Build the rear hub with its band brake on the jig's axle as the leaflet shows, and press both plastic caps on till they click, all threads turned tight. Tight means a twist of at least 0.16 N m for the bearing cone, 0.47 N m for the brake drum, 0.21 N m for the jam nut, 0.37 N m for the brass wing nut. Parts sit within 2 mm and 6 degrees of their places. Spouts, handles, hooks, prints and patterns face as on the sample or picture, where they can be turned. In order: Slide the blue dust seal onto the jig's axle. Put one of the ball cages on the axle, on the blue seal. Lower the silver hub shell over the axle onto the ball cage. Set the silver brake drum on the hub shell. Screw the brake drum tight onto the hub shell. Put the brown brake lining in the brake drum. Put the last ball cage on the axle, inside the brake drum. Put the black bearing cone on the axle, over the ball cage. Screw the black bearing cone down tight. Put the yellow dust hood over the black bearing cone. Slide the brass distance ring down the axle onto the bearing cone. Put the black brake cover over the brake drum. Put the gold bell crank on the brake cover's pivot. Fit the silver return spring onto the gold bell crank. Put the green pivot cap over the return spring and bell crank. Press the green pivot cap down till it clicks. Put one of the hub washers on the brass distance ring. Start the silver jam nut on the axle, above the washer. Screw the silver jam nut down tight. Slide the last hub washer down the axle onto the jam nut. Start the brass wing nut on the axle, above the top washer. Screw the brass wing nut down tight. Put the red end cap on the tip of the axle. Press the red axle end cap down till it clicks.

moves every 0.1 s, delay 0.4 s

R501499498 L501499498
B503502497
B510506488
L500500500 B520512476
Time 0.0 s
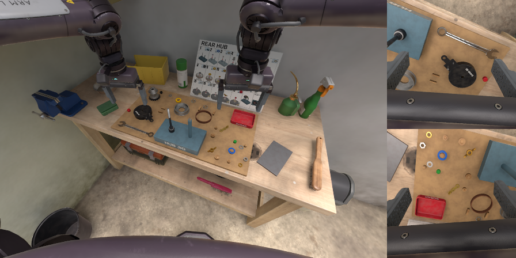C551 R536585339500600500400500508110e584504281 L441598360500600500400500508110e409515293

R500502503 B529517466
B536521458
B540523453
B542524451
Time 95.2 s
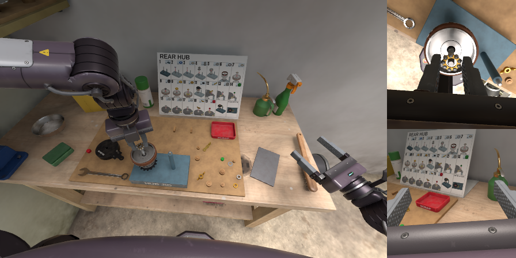C551 R589603316456500590590500544110e629539213 L457609318499600501593500536028e396516283

L499514499e498513508
L498508499e498510505
L499503499e500506503
hold
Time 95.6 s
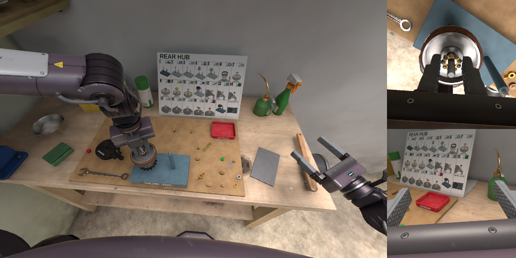C551 R589603316456500590590500544110e629539213 L457617318499600501593501536028e396519286

L499500499
hold
L499500499500500500511
hold
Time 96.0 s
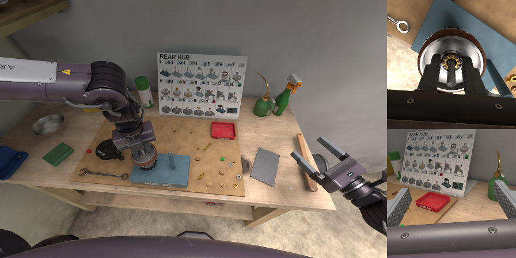C551 R589603316456500590590500544110e629539213 L457619318499600501593500536028e396522287

hold
hold
hold
hold
hold
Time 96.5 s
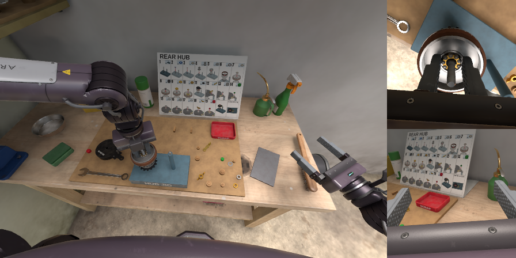C551 R589603316456500590590500544110e629539213 L457619318499600501593501536030e396522287

hold
L499493499
L499486499500500500493
L498477500
L497471503500498499500
L489470513500490499500
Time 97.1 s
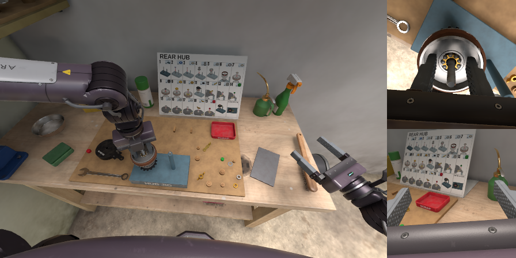C551 R589603316456500590590500544110e629539213 L457618318499600501593501536039e396521287

L481475525499482499500
L476490533498474499500e502499501
L474505537498469499500e504504507
L474515537498467498500e503511511
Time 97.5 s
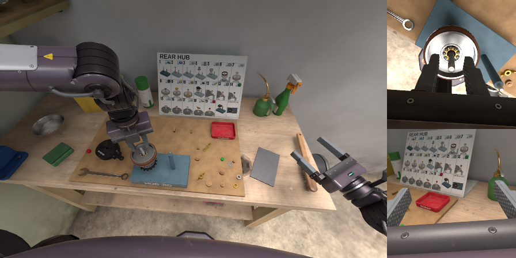C551 R589603316456500590590500544110e628539214 L455607321500600501591500542032e393519283

L475519536498466498500e503513512
L475521534499466498500e503514512
L476521534500466498500e504515513
L476521535500466498500e505516513
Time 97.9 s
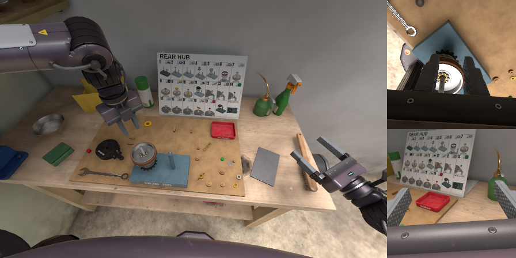C551 R589603316456500590590500544110e629539213 L445607337502600498564500577032e394521285

L476521535500466498500e507517514
L476522535501466497500e508518515
L476521536501466497500
L475521536501466498500
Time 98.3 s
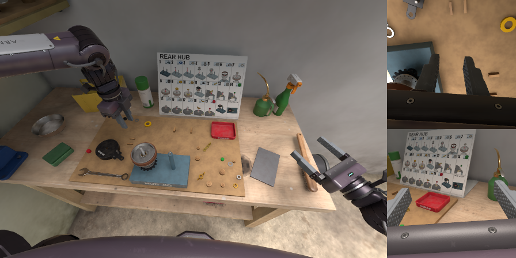C551 R589603316456500590590500544110e629539213 L434617353507600498517501599032e396527290

L476522536502467498500
L477523535502467498500
L477523534502468498500
L479524531502475499500
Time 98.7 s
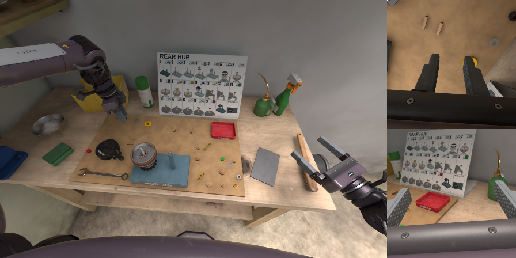C551 R589602316456500590590500544110e629539213 L424626369510599503465501594032e400535297

L483524527502483499500
L489519517502491500500
L495512508
L498505501
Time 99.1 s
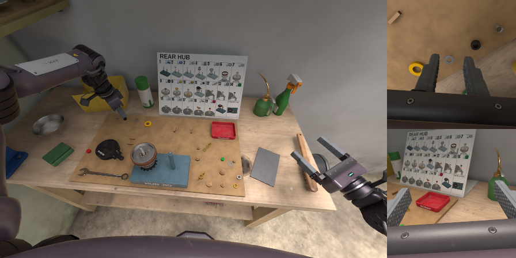C551 R589602316456500590590500544110e629539213 L414637384510599509427501569032e409547304

hold
L500499498
hold
hold
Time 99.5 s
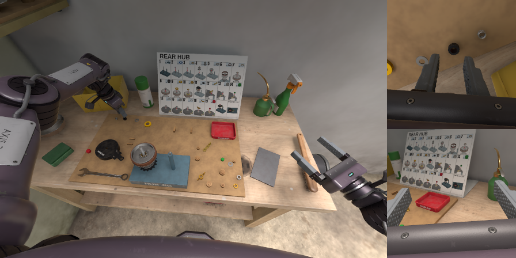C551 R589603316456500590590500544110e629539213 L410643389509599512422500562032e416554308

hold
hold
L501499496
hold
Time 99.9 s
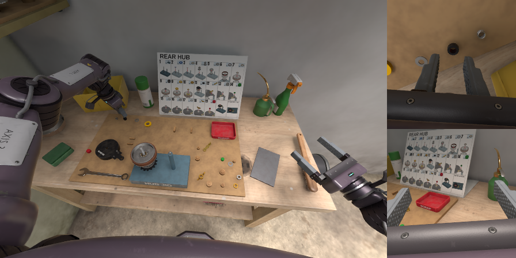C551 R589603316456500590590500544110e629539213 L410643389509599512422500563032e417554308

hold
hold
L498505499
L497510499
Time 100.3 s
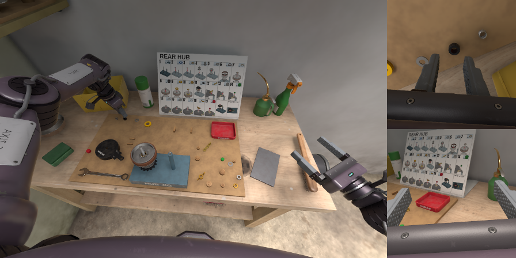C551 R589602316456500590590500544110e629539213 L411643389509599512422500563032e416554308

L498514499
L499514499
L499512498
L500507498
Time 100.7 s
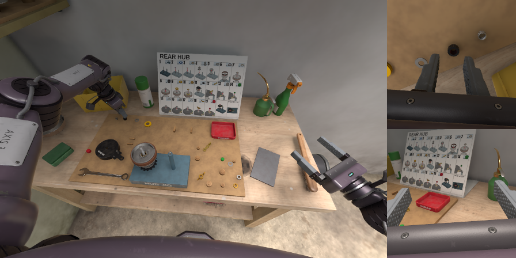C551 R589602316456500590590500544110e629539213 L410646389509599512422500563032e417556308

L500504498
hold
hold
hold
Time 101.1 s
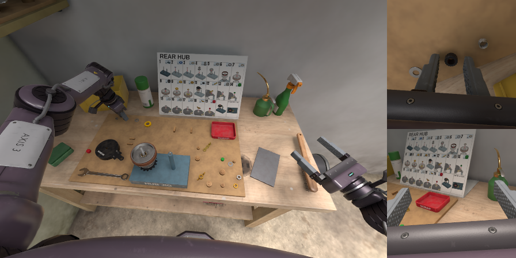C551 R589602316456500590590500544110e629539213 L410651390509599512422500563032e420560309

L500499497500500500479
hold
hold
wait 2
L500500497
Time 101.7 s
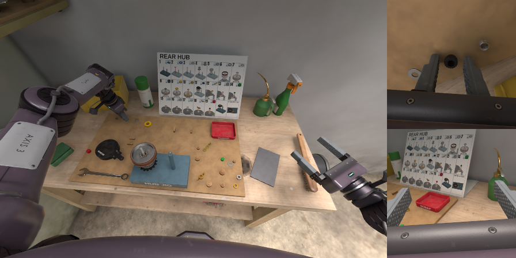C551 R589602316456500590590500544110e629539213 L410651390509599512422500563032e421561309

hold
L500500497500500500493
L500500497500500500504
hold
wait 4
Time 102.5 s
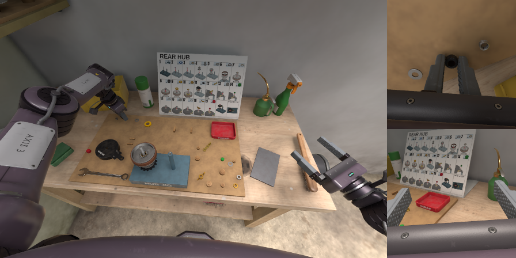C551 R589603316456500590590500544110e629539213 L410651390509599512422500563017e421561309

L500494496500500500492
L502488494
L507479486500500499500
L514473476500501499500
L519469469500503500500
L523470464500505500500
L526473462499505500500
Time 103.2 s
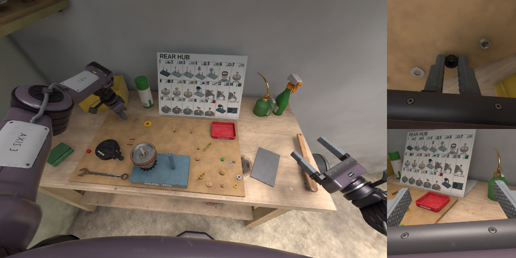C551 R589603316456500590590500544110e629539213 L411648388509599512422500563017e414555307

L527475462499505499500e477485479
L527475462499506499500
L526475461499506500500
L526476461499505500500
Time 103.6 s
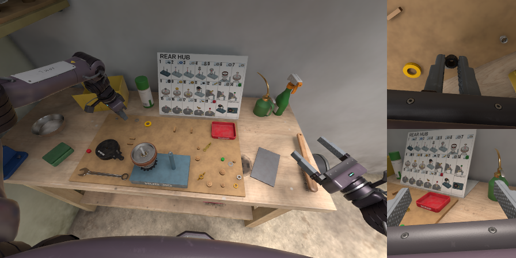C551 R589602316456500590590500544110e629539213 L419636375509599512425499566017e396546296

L526476461500505500500e490490486
L526476462500505500500e494484488
L526475462499506499500e496483489
L526476461499506499500e498483490
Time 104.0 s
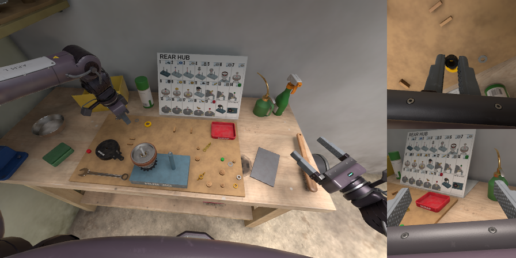C551 R589603316456500590590500544110e629539213 L431625359510599511431499572017e388541287

L526476461499505500500e500482492
L526477461499505500500e502479493
L526478461499505499500e503482494
L524482464499504500500e502486496
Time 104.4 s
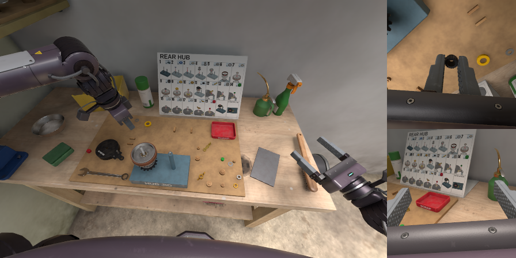C551 R589603316456500590590500544110e629539213 L442614343511599511437499577017e385534281

L520487469e505485498
L514496479499501500500e504488499
L508502488499501499500
L502503494
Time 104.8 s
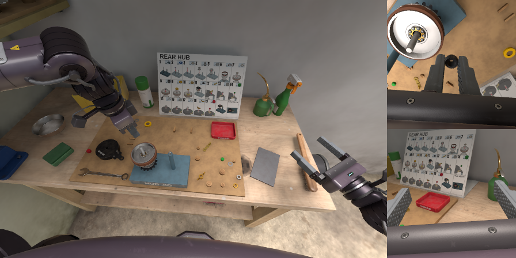C551 R589603316456500590590500544110e629539213 L453604327512599510442499582017e385527277

hold
L499500499
hold
hold
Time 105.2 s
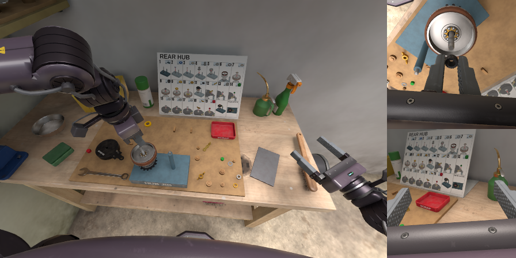C551 R589603316456500590590500544110e628539213 L459602319512599509444500583017e386524277

hold
L499500500
L499500501
hold
hold
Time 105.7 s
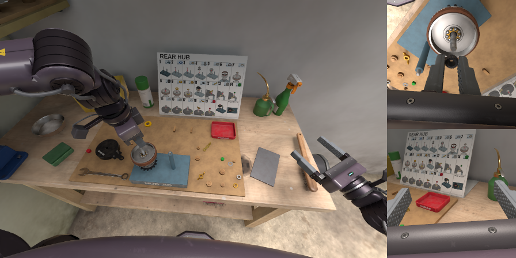C551 R589602316456500590590500544110e629539213 L459603319513599509444500583017e386524277

hold
L496501497
L494503495
L495504496
L496504497
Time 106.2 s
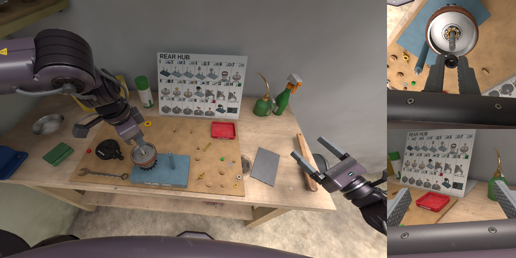C551 R589602316456500590590500544110e629539213 L459603319512599509444500583017e386524277

L498505498
L499505499
L499505499
L499506499
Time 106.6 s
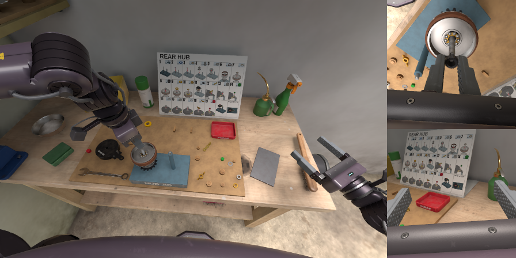C551 R589602316456500590590500544110e629539213 L457605318513599509444500583017e385526276

L499510499
L499513499
L499517499
L499520499
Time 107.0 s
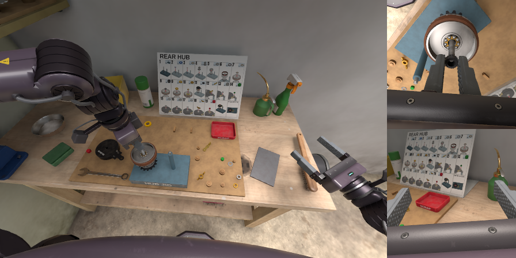C551 R589602316456500590590500544110e629539213 L457607318513599509444500583017e384527277

L499516499e503502505
L500509499
L499503499
hold
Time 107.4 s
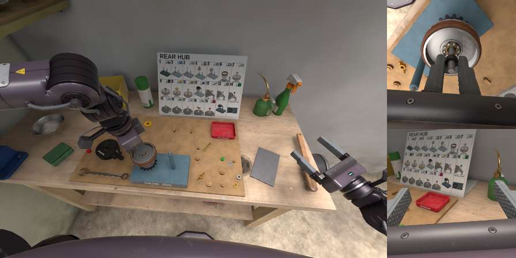C551 R589602316456500590590500544110e629539213 L457615318512599509444500583017e385530279

L499501499
hold
hold
hold
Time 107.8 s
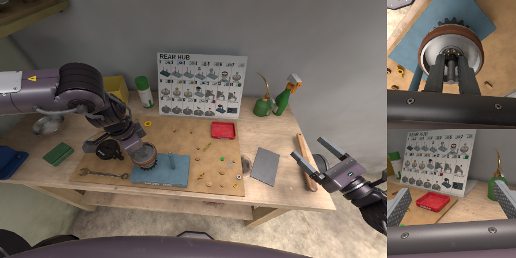C551 R589603316456500590590500544110e629539214 L457617318512599509444500583017e385530279

L499500499500500500510
hold
hold
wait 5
L499499499500496500500
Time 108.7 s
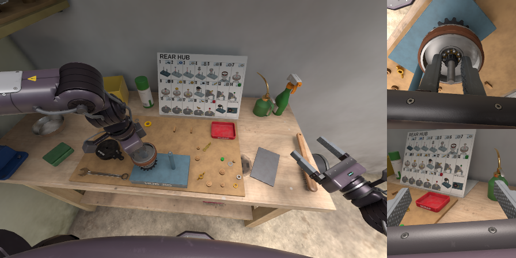C551 R589603316456500590590500544110e629539213 L457617318512599509444500583027e385530279

L499499499499490501500
L499499499498483503500
L499498500497476503500
L500499500496472503500
L499501499495470503500e514493513
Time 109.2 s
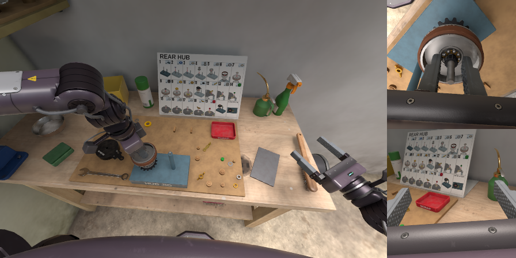C551 R589603316456500590590500544110e629539213 L457617318511599509438500579027e386529280

L499501498495471503500
L499501498496474502500
L499501498497480501500
L499501498497487500484
